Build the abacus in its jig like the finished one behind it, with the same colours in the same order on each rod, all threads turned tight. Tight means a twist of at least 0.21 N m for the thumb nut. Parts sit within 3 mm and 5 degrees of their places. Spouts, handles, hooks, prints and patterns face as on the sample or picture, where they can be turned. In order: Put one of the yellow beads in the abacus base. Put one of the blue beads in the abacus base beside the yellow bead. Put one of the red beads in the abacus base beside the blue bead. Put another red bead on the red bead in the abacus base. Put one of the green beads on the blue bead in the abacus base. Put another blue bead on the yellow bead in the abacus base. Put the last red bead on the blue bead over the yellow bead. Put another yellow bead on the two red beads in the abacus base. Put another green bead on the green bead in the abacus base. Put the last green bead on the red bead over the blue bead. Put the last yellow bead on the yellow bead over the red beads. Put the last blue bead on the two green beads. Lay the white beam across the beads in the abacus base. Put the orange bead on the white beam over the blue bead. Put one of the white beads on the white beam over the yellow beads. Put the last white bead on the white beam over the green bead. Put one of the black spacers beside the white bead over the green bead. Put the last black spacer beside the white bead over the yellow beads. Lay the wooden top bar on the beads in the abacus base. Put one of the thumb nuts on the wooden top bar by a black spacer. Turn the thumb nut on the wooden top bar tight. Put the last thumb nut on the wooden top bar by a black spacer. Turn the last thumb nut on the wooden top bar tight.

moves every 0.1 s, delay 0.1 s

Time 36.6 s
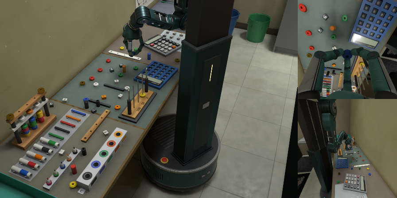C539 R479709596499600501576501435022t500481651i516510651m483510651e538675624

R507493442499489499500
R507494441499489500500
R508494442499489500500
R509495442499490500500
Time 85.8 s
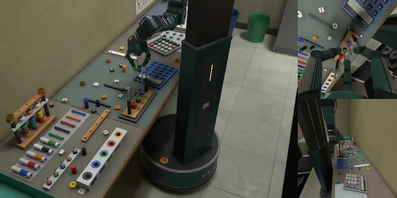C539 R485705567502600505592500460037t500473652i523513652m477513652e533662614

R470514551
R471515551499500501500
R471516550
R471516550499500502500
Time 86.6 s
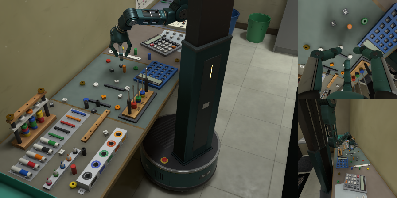C539 R461717608502600502591499460037t500473652i523513652m477513652e536663624

R470517550499500502500
R470517550
R471519549
R471521549
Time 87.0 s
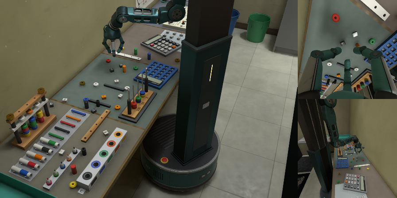C539 R448724628501600500591499459037t500473652i523513652m477513652e528662625

R475523543
R481525532
R488521519
hold
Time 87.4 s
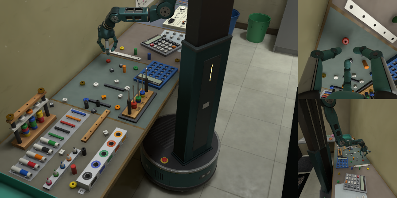C539 R439734644501600500591499459037t500473652i523513652m477513652e518660629

R499502501
hold
hold
hold
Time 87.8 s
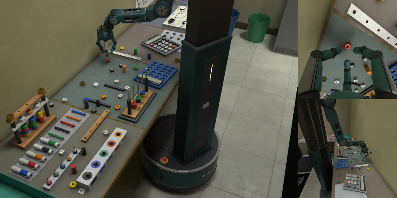C539 R438735645500600500591500459037t500473652i523513652m477513652e517660629

R500511500
R501521500500499500500
R501525500
R501524501
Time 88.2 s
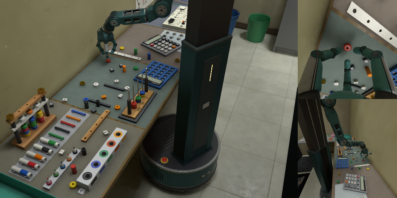C539 R438741645500600500592500460037t500473652i523513652m477513652e515659629

R500521501
R500518500
R500510500
R500504500
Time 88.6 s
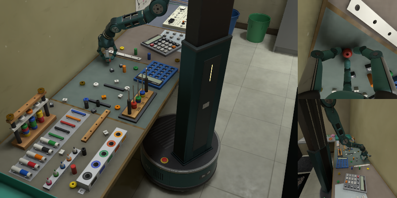C539 R439749645501600500592500460037t500473652i523513652m477513652e511658630

hold
hold
Rt500502500i498499500m501499500
Rt500504500i496498500m503498500
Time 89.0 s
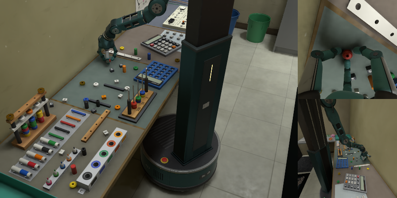C539 R439749645500600500592500460037t500474652i523513652m477513652e511658630

hold
Rt500504500i496498500m503498500
Rt500504500i496498500m503498500
Ri496498500m503498500
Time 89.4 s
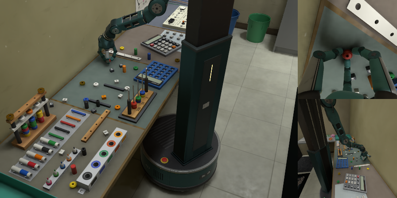C539 R439749645500600500592500460028t500479652i519511652m480511652e511658630

Rt500503500m503498500
Rt500502499i496498498m503498498
R500500500499500500500t500507497i490494495m510494495
Rt500512494i484491491m516491491
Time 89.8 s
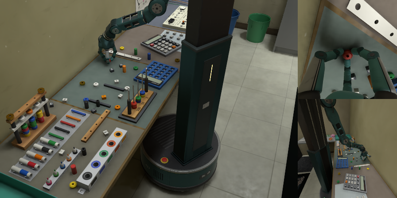C539 R439749645500600500592500460024t500480652i517510652m482510652e511658630

R500500500t500513494i484491491
hold
hold
R500487500t500511495
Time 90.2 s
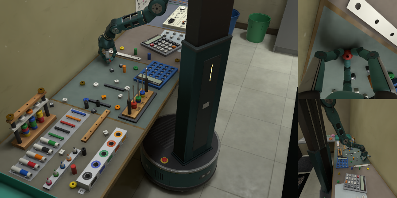C539 R439749645500600499592499460022t500481651i517510651m483510651e511658630

R500472499
R505460491
R512456481
R519460470
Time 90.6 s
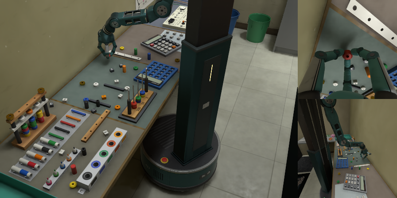C539 R441735641500600500592500460022t500481651i517510651m483510651e521661628

R523466461
R526473455501500499500
R527477453
R528481452501500499500
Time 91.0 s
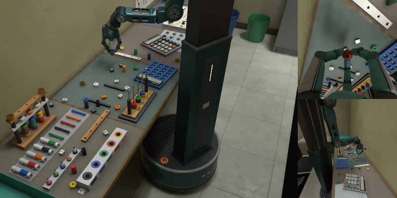C539 R451723625500600501592500460022t500481651i517510651m483510651e533662625

R528483451
R528485451501501499500
R528485451
R529486450501500498500
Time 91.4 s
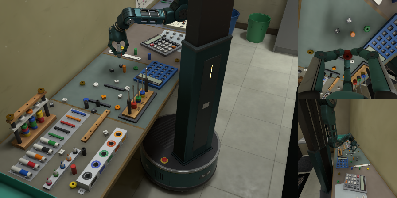C539 R463716605500600503592501460022t500481651i517510651m483510651e538663625

R529486450
R528486450501500499500
R528486449
R528487449501500499500
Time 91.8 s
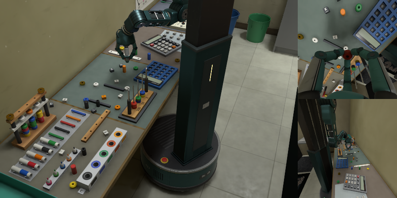C539 R475710585501600504592501460022t500481651i517510651m483510651e536663622

R528487449
R529489449
R529492451500500499500
R525501460
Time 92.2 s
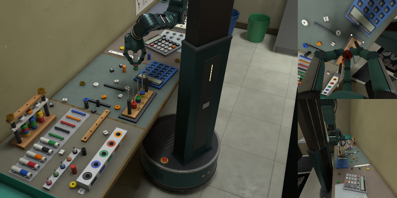C539 R487705565501600505592501460022t500481651i517510651m483510651e533661612

R518509471
R510509485
hold
hold
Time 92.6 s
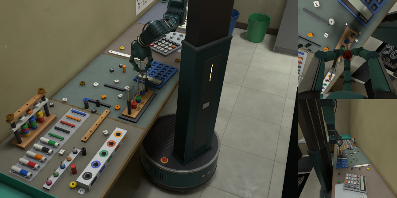C539 R492708557502600506592501460022t500481651i517510651m483510651e532660607

hold
hold
hold
R500505500
R499511501
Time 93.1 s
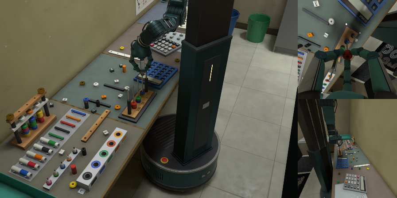C539 R492708557502600505592500460022t500481651i517510651m483510651e532661607

R499514501500500499500
R500516501
R500525501
R500535501
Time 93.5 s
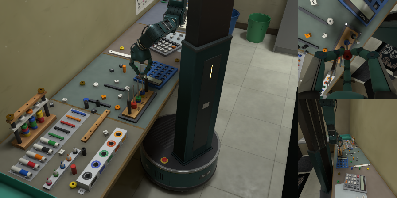C539 R492714557503600505592499460022t500481651i516510651m483510651e532661608

R500540501
R500541501
R500535501
R500525501
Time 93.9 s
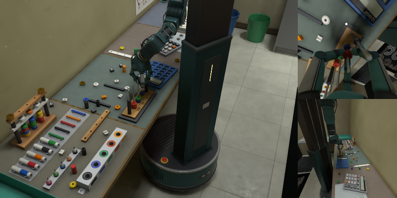C539 R492730557503600505592499460022t500481651i516509651m483510651e532660607

R500513501
R500505501
hold
hold
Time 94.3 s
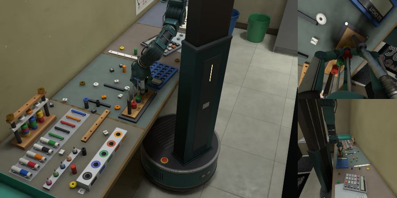C539 R492735557503600505592499460022t500481651i516509651m483510651e532660606

Rt500509496i489493495m511493495
Rt500503499i496497499m504497499
Rt500499500i501500500m499500500
hold
Rt500498499i501501499m499501499
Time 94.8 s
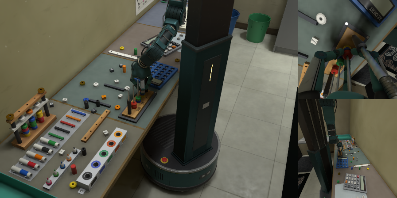C539 R492735557503600505592499460025t500480652i518510652m481511652e532660606

Rt500498500i502501500m499501500
Rt500496500i503502500m498501500
Rt500497500m498501500
hold
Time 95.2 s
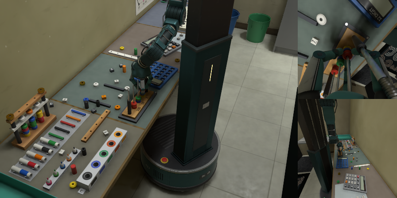C539 R492735558503600505592499460030t500477652i520511652m479512652e532660606

Rt500499500
Rt500498500i501501500
Rt500498501i502501501m499501501
R500498500
R500487500t500499501
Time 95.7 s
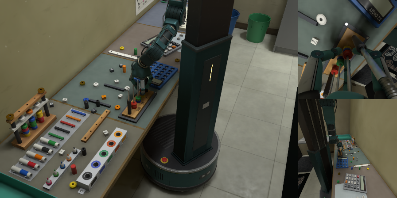C539 R492735558503600505592499460035t500474652i522513652m477513652e532660606

R500474500
R500459500
R500450501500500501500
R499445503
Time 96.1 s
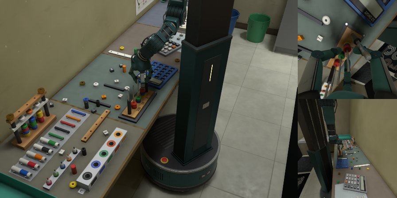C539 R492720558502600505592500460036t500474652i523513653m477513653e533661608

R498447507500501500500
R493462523500502500500
R488480540500503500500
R485496552501504500500
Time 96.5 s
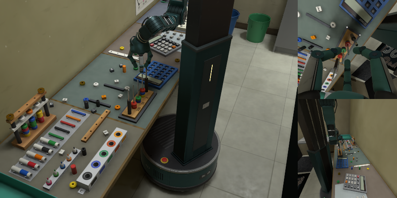C539 R489704566502600504591500458036t500474652i523513653m477513653e534662613

R484505555501504500500
R485510555500504500500
R486511554500504501500
R486511553500504501500
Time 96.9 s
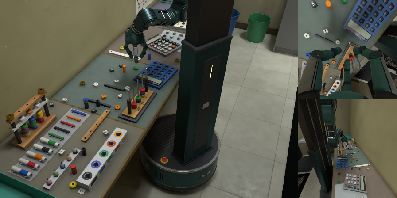C539 R483707588502600503588500453036t500474652i523513653m477513653e540663626

R485511553500504501500
R485512554500504501500
R485512554500504501500
R486512553500504502500
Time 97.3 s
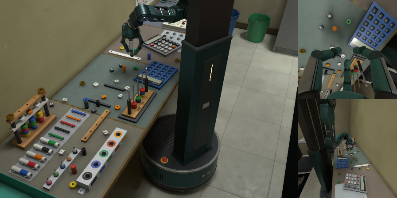C539 R476712610502600502585499448036t500474652i523513653m477513653e548662630

R485511553500504502500
R485512553500503501500
R484512554500503501500
R484512554500504501500
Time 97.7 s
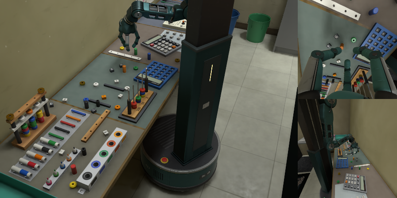C539 R470716632501600501582500443036t500474652i523513653m477513653e550662626

R485512554500504501500
R484512553500504501500
R484512553500504501500
R485514554500504501500
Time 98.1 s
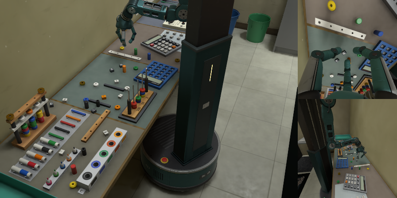C539 R464721654500600500579500439036t500474652i523513653m477513653e541663625

R485516553500504500500
R485519551501504500500
R486520548501503500500
R489523539501502501500
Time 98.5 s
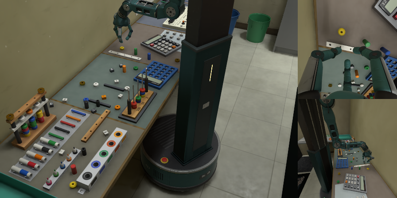C539 R458729675500600499576499434036t500474652i523513653m477513653e528662632

R493522527501502501500
R497515513
hold
hold
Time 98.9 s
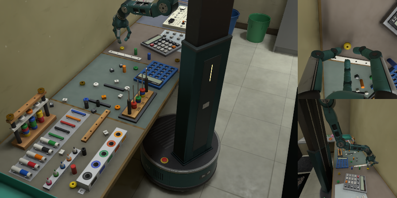C539 R456735682500600500574500433036t500474652i523513653m477513653e523660636

R500499499500500500500
hold
R499500500
hold
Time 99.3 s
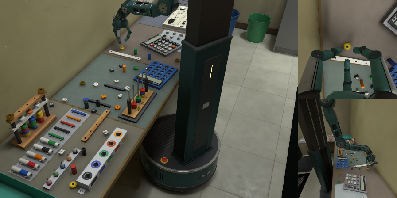C539 R456735682500600500574500433036t500474652i523513653m477513653e523660636

hold
R500510500
R500521500
R501526500
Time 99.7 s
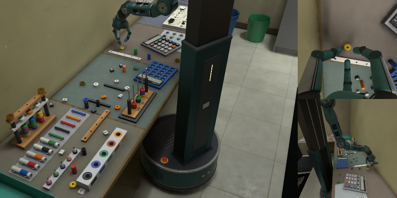C539 R456739682500600500574500433036t500474652i523513653m477513653e522660637

R500524500
R500521500
R500517500
R501510500
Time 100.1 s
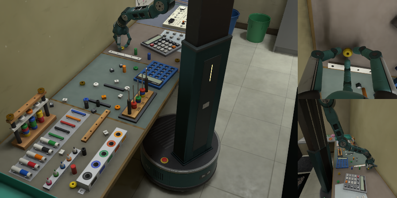C539 R456748682500600500574500433036t500474652i523513653m477513653e518659639

hold
R500500500
hold
Rt500503500i497498500m503499500
R500500500500499499500t500505500i495497500m505497500
Rt500505500
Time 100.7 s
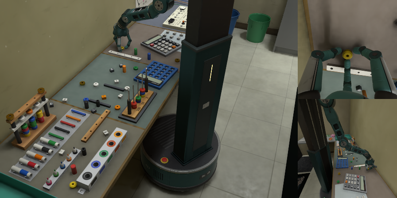C539 R456749682500600500574500433034t500475652i522513653m478513653e517659640

R499500500500500500500t500505500i495497500m505497500
Rt500502500i497498499m503498499
Rt500507497i491495495m509495495
Rt500511494i485491491m515491491
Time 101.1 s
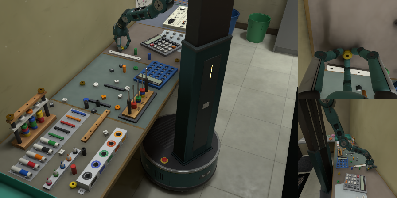C539 R456749682500600500575500433026t500479653i518510653m482511653e517658640

Rt500513494i483490491m516491491
Rt500513494
Ri484491491
hold
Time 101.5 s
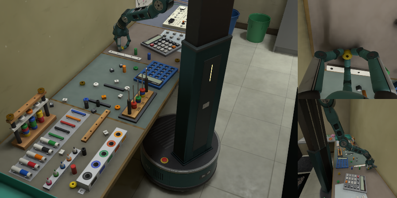C539 R456749682500600500575500433022t500480652i516509652m483510651e517658640

hold
R500487500
R500474499
R502462490500499500500
